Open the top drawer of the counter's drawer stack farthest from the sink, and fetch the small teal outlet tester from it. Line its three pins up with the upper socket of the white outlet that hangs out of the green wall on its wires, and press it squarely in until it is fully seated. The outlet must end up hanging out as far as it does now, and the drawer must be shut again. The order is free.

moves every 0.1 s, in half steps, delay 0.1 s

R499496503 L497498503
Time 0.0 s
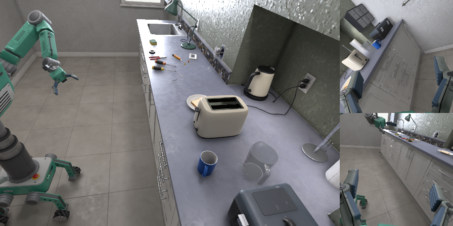C540 R351666346528515595596503472116e257688288 L371654471567519428428542444116e298603576

E510506
E536521
R496496501 L498496501 E569541
E595557
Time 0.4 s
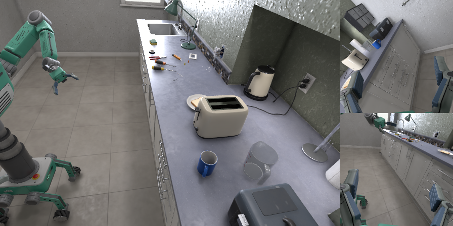C540 R351666346528515595596503472116e257688288 L371654472567519428428542445116e298603576

E604562
E592555
E562537
hold
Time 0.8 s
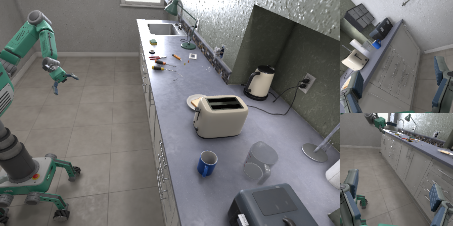C540 R351666346528515595596503472116e257688288 L371654471567519428428542445116e298603576

hold
hold
hold
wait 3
B504497501
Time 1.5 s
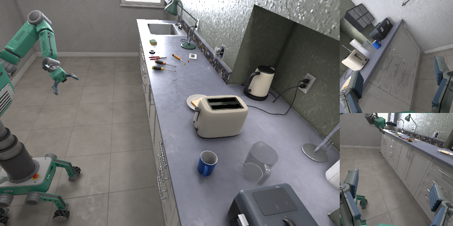C540 R351666346528515595596503472116e257688288 L371653471567519428428542445116e298603576

B512491502
B522484503
B531477504
B539471506
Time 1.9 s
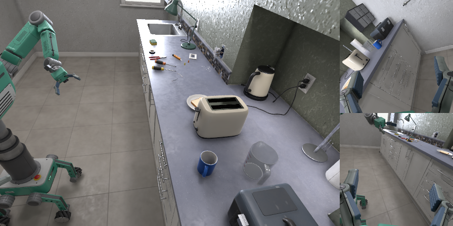C540 R356666345527515595596503472116e263688285 L375653471567519429429542444116e303603573

B546467507
B551464508
B554462508
B555461509
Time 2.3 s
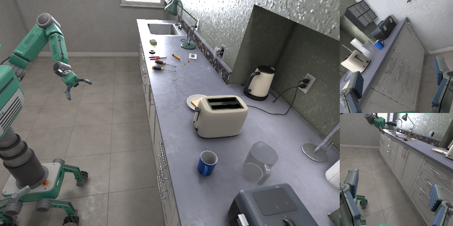C540 R378666335525515596596503474116e286688274 L395653461569519430430542443116e321603563

B554462508
B552464508
B548466507
B542470507
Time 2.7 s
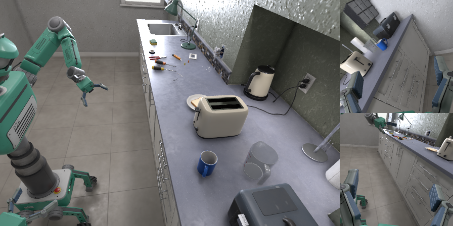C540 R406666324523514596597503476116e315688262 L420654450570519432431542441116e342603551

B534475505
B527481504
B517488503
B507495502
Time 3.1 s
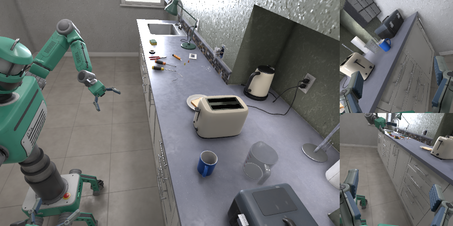C540 R425666317521514597598503478116e335688253 L436654444571519433432542440116e356603544

hold
hold
hold
hold
